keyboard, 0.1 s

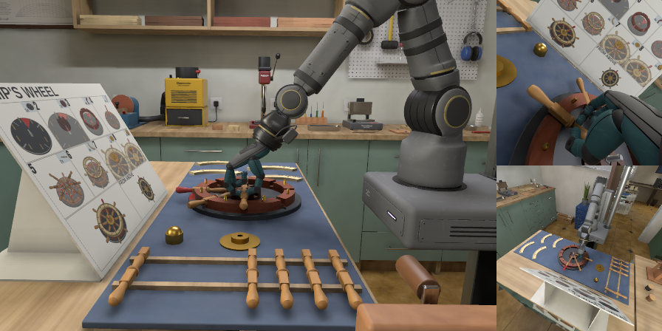R -6 227 737, 6 99 -9, -100 7 5, 0, tips 15 30 90, 16 47 91, 6 37 53. Base. Camera 268, 0 21 98, 100 -1 0

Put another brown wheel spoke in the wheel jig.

> f1
